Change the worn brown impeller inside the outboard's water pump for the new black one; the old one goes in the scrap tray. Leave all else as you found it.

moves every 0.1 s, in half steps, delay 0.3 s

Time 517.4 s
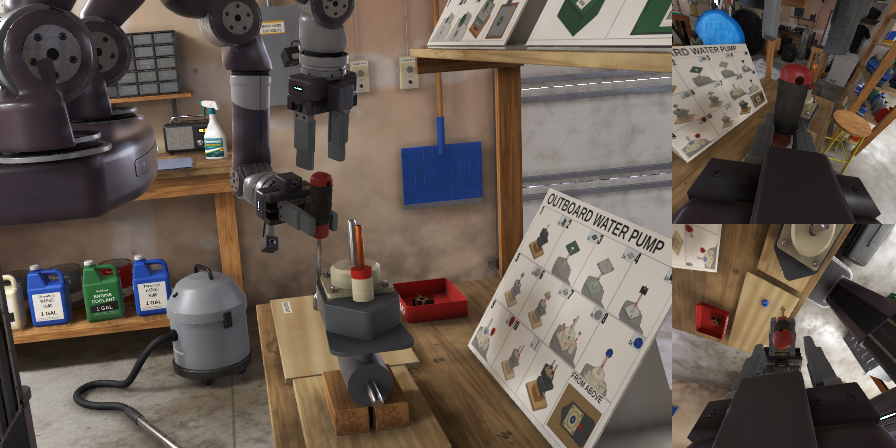C513 R490545542490598517430505429055e456441502 L489570542554519418416500445029e454490589

L498498499e536504516
Le534504515
Le531506515
R497498495 L500498500500498500500e526508513
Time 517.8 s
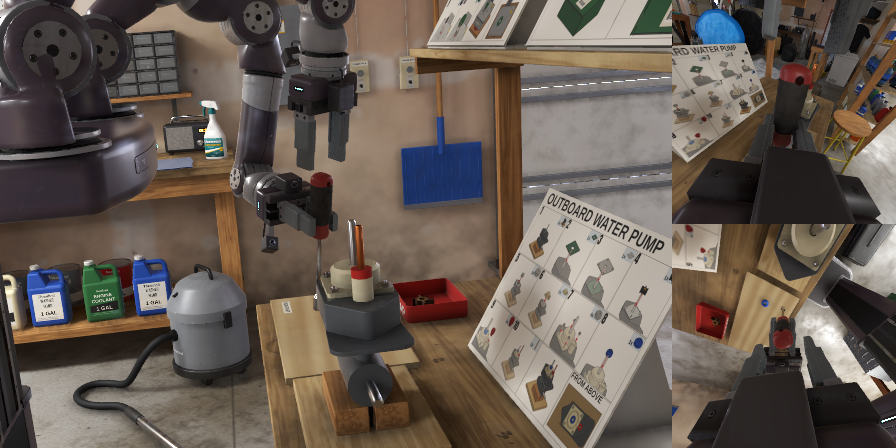C513 R490545542490598517430505429055e456440502 L489570543554519418416500445029e462490593

R490492477497490497500 L510500516500478500500
R484486453495480493500 L524500537500456500500
R475480426495470491500 L532502552500438500500
R470476406493462489500 L538506561502428501500
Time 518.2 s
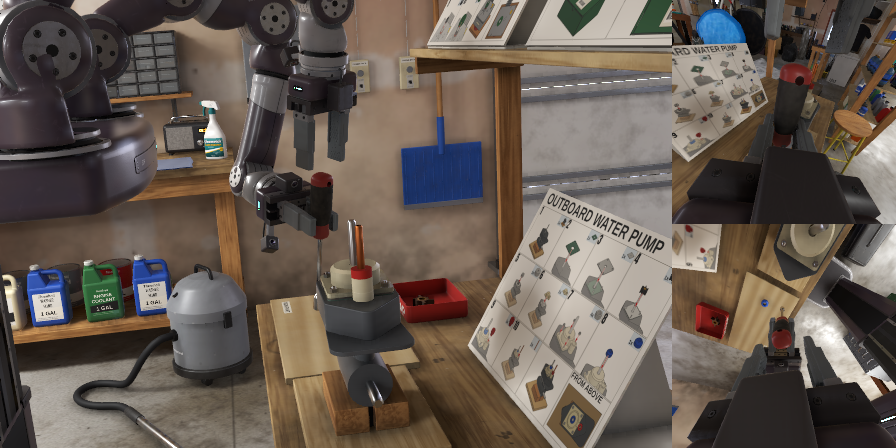C513 R490545541490598517431505428055e456440502 L489570543555520419418500443029e468491596

R466480393492462491500 L535514567506426515500
R469488390492466494500 L533520568509430528500
R471494389494468495500 L528524561501434537500
R471496389495470496500 L523526557488436540500
